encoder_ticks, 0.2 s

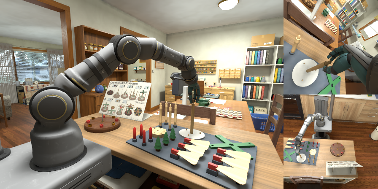R joints 34 45 15 59 -7 40 -6, 631 -241 1037, 0 0 -100, 96 -28 0, 28, tips 13 19 105, 20 59 105, 5 60 105. Torso joints 579. Base. Camera -141 -425 1190, 82 54 -16, 55 -83 0
2432,2561,2219,2719,1967,2507,1976,28,13,19,105,20,59,105,5,60,105,579,0,0,2048

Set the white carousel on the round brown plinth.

2433,2575,2216,2752,1965,2460,1975,28,12,19,105,20,60,106,5,60,105,579,0,0,2048
